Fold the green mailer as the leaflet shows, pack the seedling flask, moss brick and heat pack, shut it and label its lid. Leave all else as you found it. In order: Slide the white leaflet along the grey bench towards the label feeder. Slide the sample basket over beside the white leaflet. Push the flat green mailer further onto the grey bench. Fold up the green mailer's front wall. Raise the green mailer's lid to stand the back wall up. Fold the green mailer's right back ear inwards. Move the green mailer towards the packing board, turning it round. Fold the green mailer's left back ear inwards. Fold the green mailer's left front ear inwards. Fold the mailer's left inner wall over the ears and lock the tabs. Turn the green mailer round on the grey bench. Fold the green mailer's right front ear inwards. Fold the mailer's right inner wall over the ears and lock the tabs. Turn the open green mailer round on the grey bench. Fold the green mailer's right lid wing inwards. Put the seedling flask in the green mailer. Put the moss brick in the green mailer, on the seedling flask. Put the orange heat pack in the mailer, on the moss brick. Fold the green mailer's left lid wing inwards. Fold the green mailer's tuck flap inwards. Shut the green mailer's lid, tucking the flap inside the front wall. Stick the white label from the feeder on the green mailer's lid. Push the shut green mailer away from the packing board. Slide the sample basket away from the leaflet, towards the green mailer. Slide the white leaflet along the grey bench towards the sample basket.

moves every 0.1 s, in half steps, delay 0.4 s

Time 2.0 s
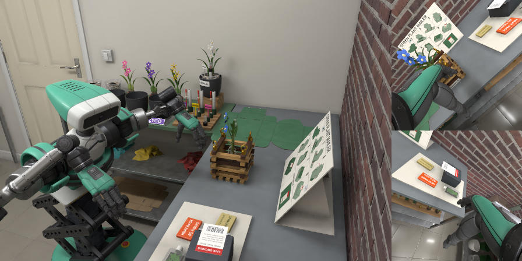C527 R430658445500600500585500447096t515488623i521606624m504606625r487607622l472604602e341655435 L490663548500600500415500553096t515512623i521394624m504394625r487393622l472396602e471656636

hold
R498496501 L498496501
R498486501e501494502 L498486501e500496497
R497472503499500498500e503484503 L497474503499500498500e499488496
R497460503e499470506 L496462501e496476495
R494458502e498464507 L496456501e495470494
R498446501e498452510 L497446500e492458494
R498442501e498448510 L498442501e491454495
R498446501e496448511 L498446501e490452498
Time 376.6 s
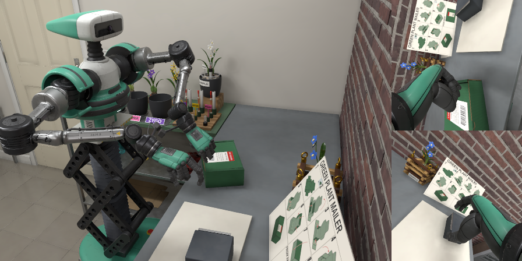C527 R490648456530595489589469467068t515505624i524588626m506588625r490540566l479539559e370602457 L507668522529593525444495583000t521455585i517446626m506457578r490459566l478461560e485584607

Lt500506498m501489499
hold
Lm500498500
hold
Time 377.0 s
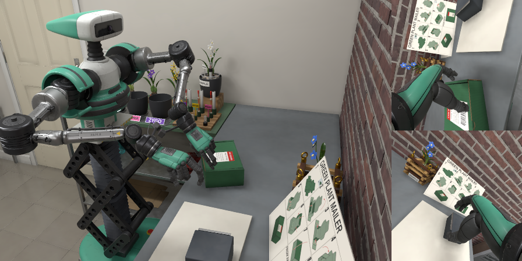C527 R490647456530595489589469467068t515505624i524588626m506588625r490540566l479539559e370602457 L507668522529593525444495583089t515506625i522399626m506405626r490459566l478461560e485584607

L498504501
L498528501e507534502
L498556501500498500500e511568504
L504572505e511582507
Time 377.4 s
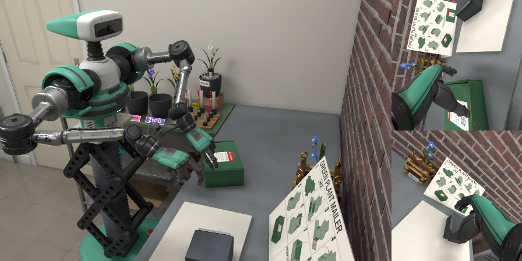C527 R490648456530595489589469467068t515505624i524588626m506588625r490540566l479539559e370602457 L507668522529593525444495583096t515512623i524394624m506394625r490459566l479461560e485584607

L506566508
L513548515e505544516
L517528524500500500500e508532529
L522512536
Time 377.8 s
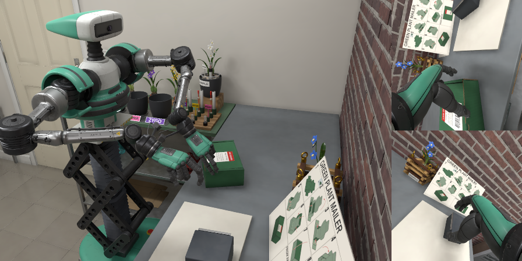C527 R490648456530595489589469467068t515505624i524588626m506588625r490540566l479539559e370602457 L507675522528593525443495582096t515512623i524394624m506394625r490459566l479461560e486591608

L524504548
L531502563
L537500573
L539500579
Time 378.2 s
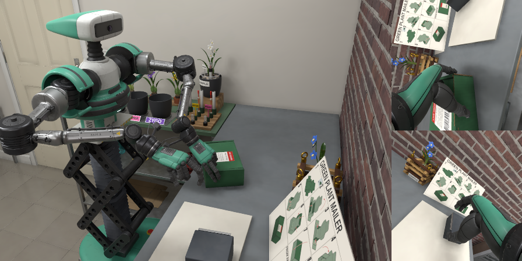C527 R490647456530595489589469467068t515505624i524588626m506588625r490540566l479539559e370602457 L510684526528593525443495582096t515512623i524394624m506393625r490459566l479461560e488601611

L539498579m500502500e508484566
L539500579m500502500
L539500579m500502500
L538500578t499500500
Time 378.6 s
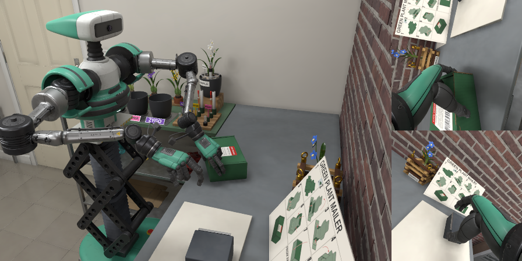C527 R490648456530595490589469467068t515505624i524588626m506588625r490540566l479539559e370602457 L516684538528593525443495582096t515512623i524394624m506392625r490459566l479461560e490601622

L539498576m499502501e495488563
L539500576e493486560
L539500579t499499500m499502501
L538498578
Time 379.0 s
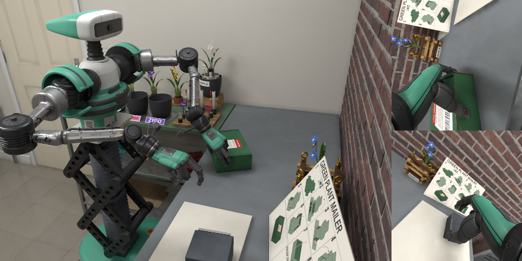C527 R490648456530595490589469467068t515505624i524588626m506588625r490540566l479539559e370601457 L524684554528593525443495582096t516512623i524394624m507393625r490459566l479461560e491598636

L539500579
L539500576
L537500573e478506559
L531500560t499497500
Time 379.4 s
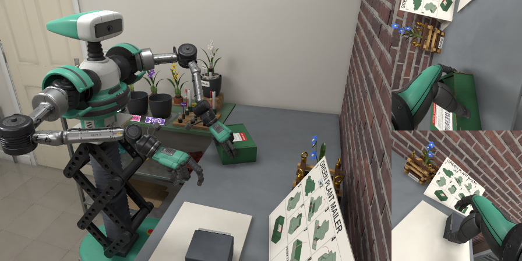C527 R490648456529595489589469467068t515505624i524588626m506588625r490540566l479539559e370602457 L531684570528593525443495582096t515513623i524394624m506393625r490459566l479461560e490596649

L521500545t499495501
L512498524m500503500
hold
hold
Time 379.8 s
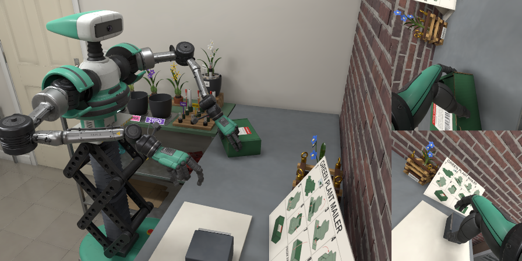C527 R490647456530595489589469467068t515505624i524588626m506588625r490540566l479539559e370602457 L539684585528593525443495582096t515512623i524394624m506393626r490459566l479461560e486596661

hold
Lm500502500
L500500500
hold
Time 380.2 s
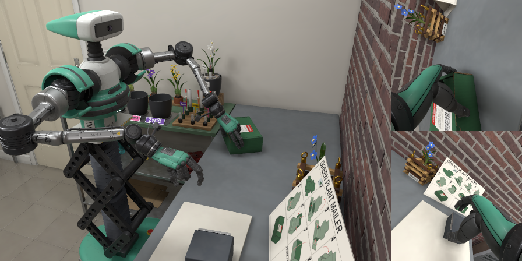C527 R490648456529595489589469467068t515505624i524588626m506588625r490540566l479539559e370602457 L541684589528593525443495582096t515509623i524394624m506394625r490459566l479461560e484597665

hold
Lm500501500
hold
Lt500499500
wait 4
Lt499499500
Lm501500500
Lm501500501
hold
Lt499499500
Lm499500500
hold
Lt499498501
hold
hold
Lt499499500
hold
hold
hold
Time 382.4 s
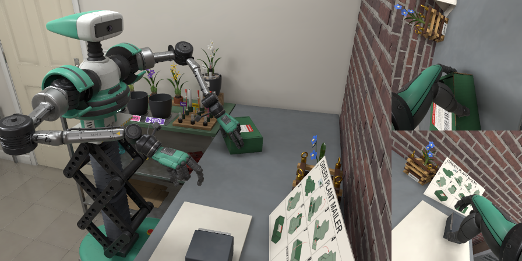C527 R490647456530595489589469467068t515505624i524588626m506588625r490540566l479539559e370602457 L541684589528593525443495582096t515508623i524394624m506394626r490459566l479461560e484597665

Ri500501500
Rt500495500i499506500m500504500r500500504l500500502
Rt500489500i498510500m499510500r499503528l501497515
Rt500485499i498511500m499515500r497531552l498512540
Rt500488499i498511499m498514500r497559549l494546545
Rt500493499r499557525l492566525 Lt500499500
Ri500504499r500537503l493551503
Rr500516498l499523493
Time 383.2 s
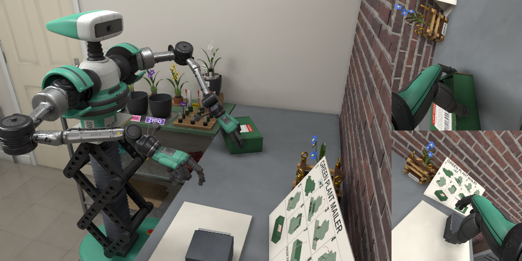C527 R490647456530595489589469467083t515497624i522597626m505595626r490539584l480536569e370602457 L541684589528593525443495582096t515508623i524394624m506393626r490459566l479461560e484597665

Rr500508499l500507496
Rt500501500i500496501m500498499r500499499l501498501 L499498498
Rt500507501i500490501m500493499r500491500l500495503 L491484489500496500500
Rt500512501i500485501m500488500r500488500l500490504 L482464478500490500500t499500500
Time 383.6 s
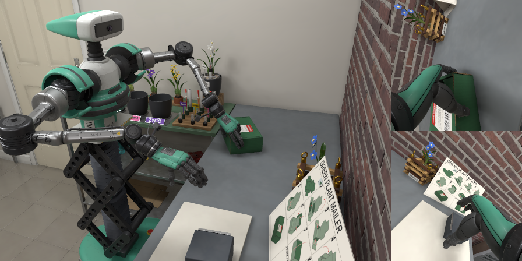C527 R490648456529595489589469467096t515488623i521605625m504606626r488602622l471600605e370602457 L541684589528593525443495582096t516508623i524394624m506393626r490459566l479461560e484597665

Rt500515501i500488500m500487500r500488500l500490504 L483436483498490501500t500503500
Rt500513500i500489500m500487500r500488500l500492502 L490416500494490502500t500504500
Rt500513500i500488500m500488500r500488500l500490501 L500420526488488504500
Rt500513500i500488500m500488500r500488500l500489500 L505444547481482508500
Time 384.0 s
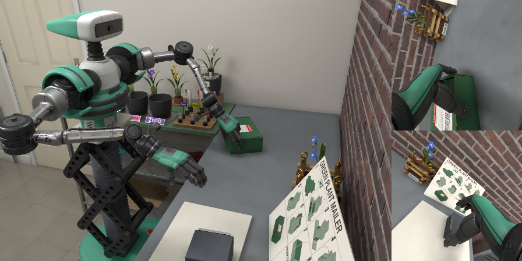C527 R490648456529595489589469467092t515492624i521598626m504601625r487600622l472597606e370602457 L540682588528593526442495581096t515508623i524394624m506394626r490459566l479461560e484597665

Rt500511500i500495500m500489500r500490500l500496500 L508464561476478512500e458496565
Rt500503500i500495500m500495500r500495500l500497500 L509472565475478510500e455500562
Rt500502500m500496500r500497500 L509474562475478510500
Rt500505500i500496500m500499500 L509476562475478510500
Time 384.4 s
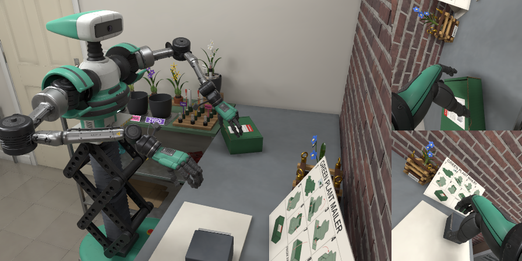C527 R490648456530595490589469467059t515510624i521582626m504585625r488584622l472583609e370602457 L538667589524595522435498576096t515512623i524394624m506394626r490459566l479461560e482592670

Rt500499500i500499500 L509472562475476510500
Rt500504500i500498500m500499500 L509474562475478510500
Rt500499500i500501500 L507484543484484508500
Rt500501500
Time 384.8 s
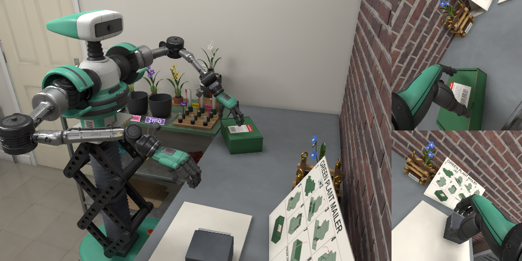C527 R490648456529595489589469467044t515517624i521575626m504576625r488576622l472578609e370602457 L539662602514599508424506565096t515512623i524394624m506394626r490459566l479461560e473592682

Rt500499500 L501498502
hold
hold
B500499503
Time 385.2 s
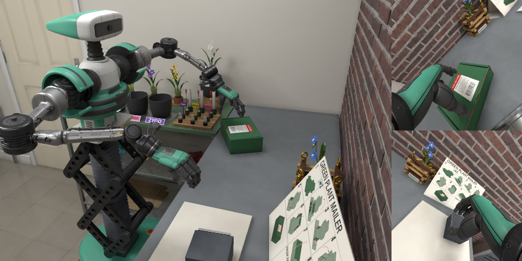C527 R490647457530595489589469467041t515519624i521574626m504575625r488576622l472578609e370602457 L541658611508600495416510553096t515512623i524394624m506394626r490459566l479461560e464595691

L498500501 B502497513
B505493530
B509489548
B511486562
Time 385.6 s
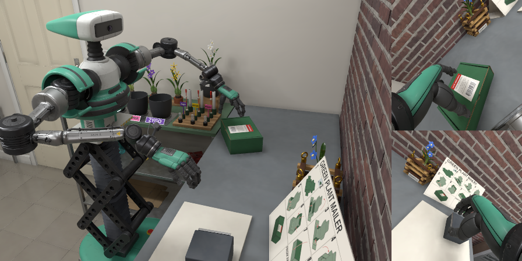C527 R490648456529595489589469467042t515518624i521575626m504575625r488576622l472578609e370602457 L541658611508600495416510553096t515512623i524394624m506394626r490459566l479461560e464595691

B513485569
B513484571
B513485567
B511487558
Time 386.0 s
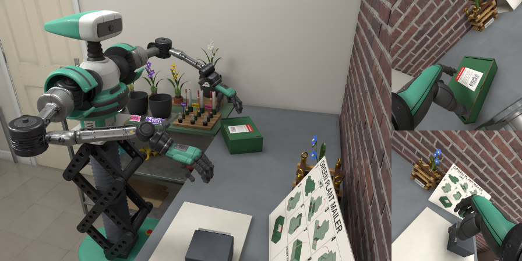C527 R503647463531595492592468476042t515518624i521575626m504575625r488576622l472578609e380602453 L538658622509600496411510545096t515512623i524394624m506394626r490459566l479461560e456595693

B508491544
B504495526
hold
hold
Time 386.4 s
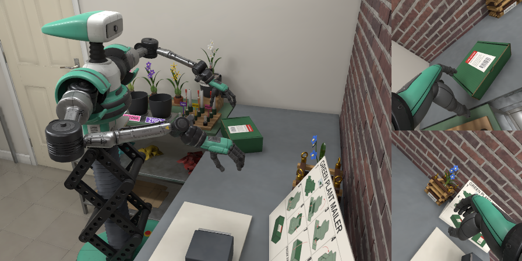C527 R528648478531595498595469494042t515518624i521575626m504575625r488576622l472578609e409602445 L532658641509600498404510527096t515512623i524394624m506394626r490459566l479461560e437595696

hold
hold
hold
R543510511500508497500
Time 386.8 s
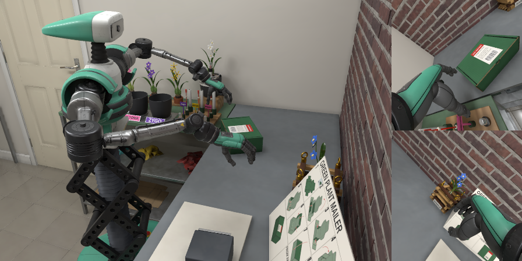C527 R535648485531595500595469500042t515518624i521575626m504575625r488576622l472578609e422602444 L528658648509600498403510521096t515512623i524394624m506394626r490459566l479461560e428595696

R583518525499516493500
R607522536498520491500
R610522537497520490500
R609522535497520490500
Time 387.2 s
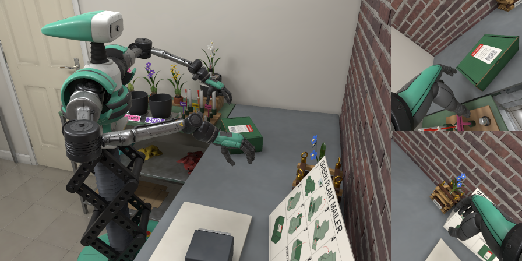C527 R535648485531595500595469499042t515518624i521575626m504575625r488576622l472578609e422602444 L528658648509600498403510521096t515512623i524394624m506394626r490459566l479461560e428595696

R606522535498520488500e597530571
R606522535498522488500e593526582
R607520534498522488500e590526594
R609522535497522490500e584524609
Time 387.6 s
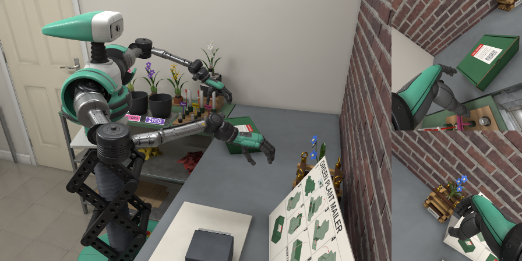C527 R556652491536593495592463487042t515518624i521575626m504575625r488576622l472578609e440608452 L528658648509600498403509521096t515512623i524394624m506394626r490459566l479461560e428595696

R602520533497520490500e575518617
R566512524496512493500
hold
hold
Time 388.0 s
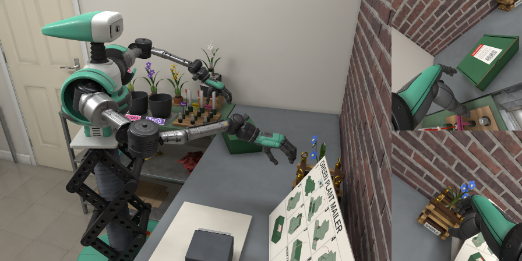C527 R578657497541590488587457475042t515518624i521575626m504575625r488576622l472578609e459614468 L528658648509600498403510521096t515512623i524394624m506394626r490459566l479461560e428595696

hold
hold
hold
hold
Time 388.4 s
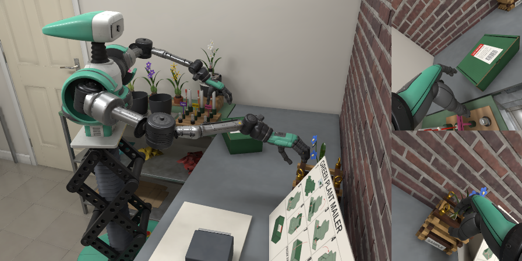C527 R589659501543589484583454469042t515518624i521575626m504575625r488576622l472578609e469616484 L529658648509600498403509521096t515512623i524394624m506394626r490459566l479461560e428595696

R500500503
hold
hold
R500498500
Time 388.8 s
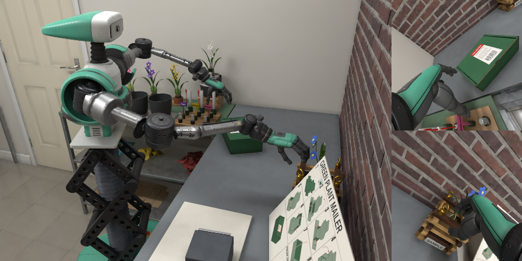C527 R589659501544589484583454469042t515518624i521575626m504575625r488576622l472578609e469617484 L528658648509600498403510521096t515512623i524394624m506394626r490459566l479461560e428595696

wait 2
R514514491
R526526484
R527534483
R524530488
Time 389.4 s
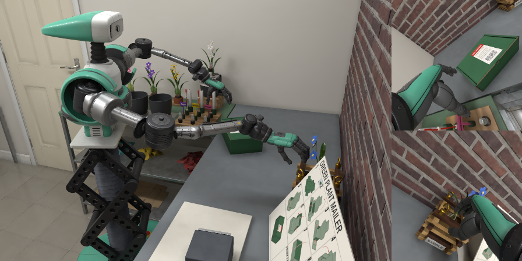C527 R589659501544589484583453469042t515518624i521575626m504575625r488576622l472578609e469617484 L528658648509600498403510521096t515512623i524394624m506394626r490459566l479461560e428595696

R518532490
R515528493
R509518495
hold
